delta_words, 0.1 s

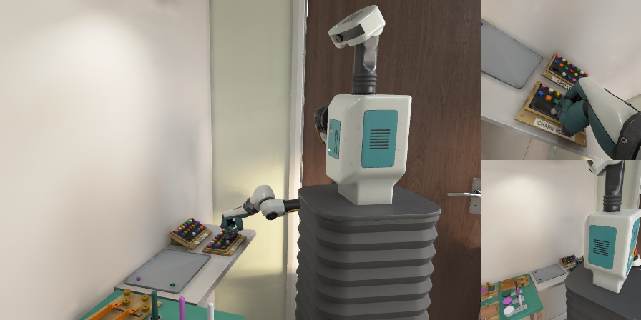R -51 575 1373, -21 98 -1, -91 -19 38, 0, tips 21 44 80, 17 47 124, 6 44 75, -10 40 66, -22 39 59. Base. Camera 1445, 0 19 98, 100 0 0

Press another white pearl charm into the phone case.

R right 7 down 3 near 2t500500500i499502500m500500501r500499500l500500500 B500500500
